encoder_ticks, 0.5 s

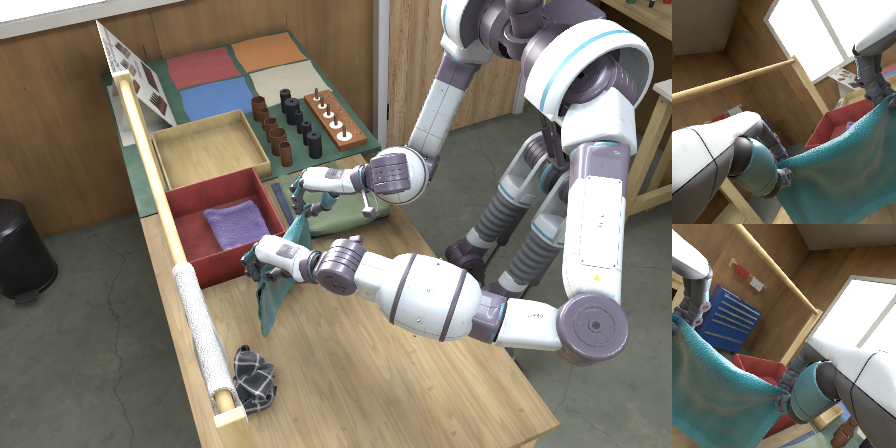R joints 39 1 -45 120 -55 -109 54, 613 -24 226, 37 -29 -88, 68 -56 47, 0, tips 21 47 153, 29 68 154, 6 67 153. L joints 64 53 -51 106 71 -31 -7, 757 138 225, 32 -34 -88, -62 63 -47, 0, tips 23 -51 151, 29 -72 154, 6 -68 152. Torso joints 495. Base. Camera 868 1005 1221, -22 -67 -71, -94 35 -4
2491,2062,1538,3414,1422,808,2657,0,21,47,153,29,68,154,6,67,153,2771,2646,1472,3254,2853,1695,1969,0,23,-51,151,29,-72,154,6,-68,152,495,0,0,2048

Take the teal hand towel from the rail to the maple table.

2448,2068,1490,3387,1387,822,2726,0,24,71,144,29,52,147,6,61,150,2720,2681,1462,3252,2912,1760,1888,0,24,-70,143,29,-56,148,6,-65,151,495,0,0,2048
